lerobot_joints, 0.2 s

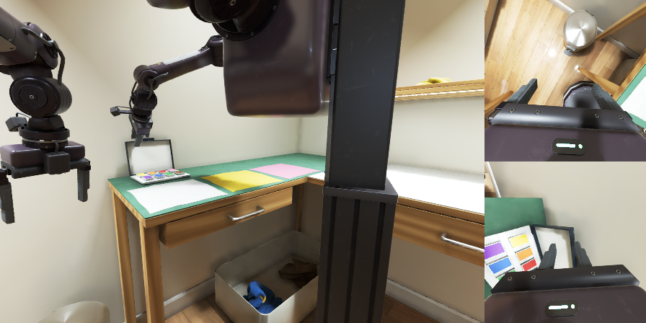R joints 106 12 -125 74 -59 -21 86, 703 -141 961, 64 -27 -72, 66 -28 69, 35. L joints 62 67 -72 116 -80 -20 135, 434 280 871, 18 0 -98, 0 -100 0, 110. Torso joints 725. Base. Camera -93 490 1031, 43 -89 -17, -90 -44 0
{"right_j1.pos": 105.7, "right_j2.pos": 11.9, "right_j3.pos": -125.4, "right_j4.pos": 74.1, "right_j5.pos": -59.4, "right_j6.pos": -20.8, "right_j7.pos": 86.1, "right_grip.pos": 32, "left_j1.pos": 62.0, "left_j2.pos": 67.2, "left_j3.pos": -71.9, "left_j4.pos": 116.0, "left_j5.pos": -79.9, "left_j6.pos": -20.4, "left_j7.pos": 134.6, "left_grip.pos": 100, "t1.pos": 724.8, "forward.pos": 0.0, "left.pos": 0.0, "turn_left.pos": 0.0}

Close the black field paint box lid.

{"right_j1.pos": 106.0, "right_j2.pos": 12.6, "right_j3.pos": -126.1, "right_j4.pos": 74.7, "right_j5.pos": -57.4, "right_j6.pos": -21.7, "right_j7.pos": 84.2, "right_grip.pos": 32, "left_j1.pos": 62.0, "left_j2.pos": 67.3, "left_j3.pos": -71.9, "left_j4.pos": 116.1, "left_j5.pos": -79.9, "left_j6.pos": -20.3, "left_j7.pos": 134.6, "left_grip.pos": 100, "t1.pos": 724.8, "forward.pos": 0.1, "left.pos": 0.0, "turn_left.pos": 0.0}
